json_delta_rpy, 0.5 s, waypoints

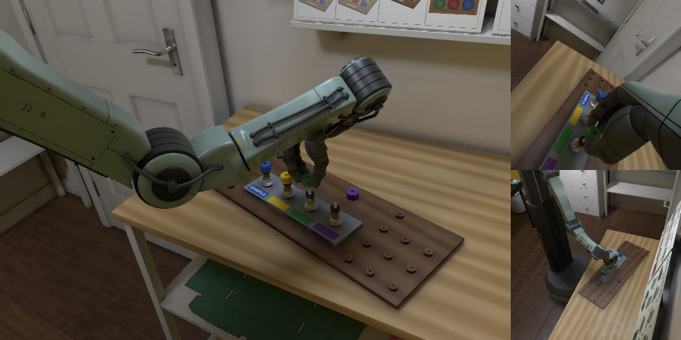R 627 -39 917, 0 0 -100, -7 100 0, 18, tips 19 37 148, 31 74 150, 8 74 150, -14 51 68. Base. Camera 142 -632 1473, 43 70 -57, 80 -58 -12

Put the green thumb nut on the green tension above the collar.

{"arm": {"position": {"x": 1.2, "y": -1.0, "z": -19.5}, "rotation": {"roll": 0.0, "pitch": 0.0, "yaw": -0.1}, "grip": 0.03, "thumb": {"thumb_x": 2.0, "thumb_y": 18.6, "thumb_z": -5.9}, "index": {"index_x": -1.8, "index_y": -9.8, "index_z": -3.0}, "middle": {"middle_x": -0.5, "middle_y": -10.0, "middle_z": -4.0}, "ring": {"ring_x": 0.0, "ring_y": -0.2, "ring_z": -0.3}}, "base": {"forward": -0.1, "left": 0.0, "turn_left": 0.0}}
